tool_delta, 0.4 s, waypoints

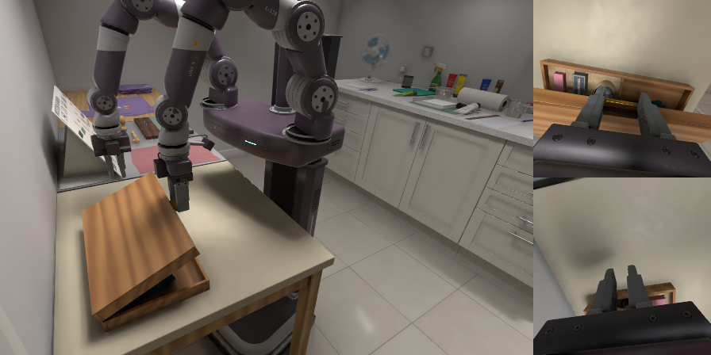R -434 428 788, 0 100 0, 85 0 53, 20. L -195 398 607, 0 100 0, 53 0 -85, 50. Base. Camera 532, 3 47 88, 100 -6 0

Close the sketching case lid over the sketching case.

R501500500500501499500 L523502560500501500495 B500500500
